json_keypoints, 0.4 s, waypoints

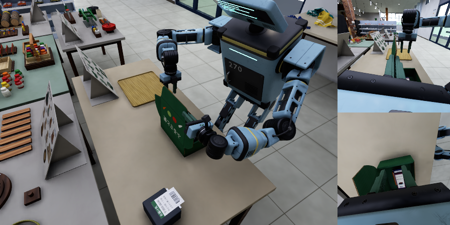R 477 -191 199, 5 7 -100, -99 14 -4, 40. L 598 65 285, -14 -99 -1, -97 14 -21, 2. Base. Camera 1051 527 888, -45 -58 -68, -79 62 -1
{"right": {"points": [471.4, -200.3, 318.5, 507.1, -195.7, 200.2, 447.9, -187.1, 197.8]}, "left": {"points": [615.0, 184.2, 286.1, 587.0, 67.1, 282.9, 608.2, 63.9, 287.6]}, "base": [0.0, 0.0, 0.000]}

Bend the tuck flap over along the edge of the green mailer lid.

{"right": {"points": [517.0, -258.4, 374.3, 567.0, -225.0, 266.2, 508.2, -216.1, 258.4]}, "left": {"points": [585.0, 188.7, 271.4, 560.9, 70.9, 264.5, 575.1, 68.9, 278.8]}}
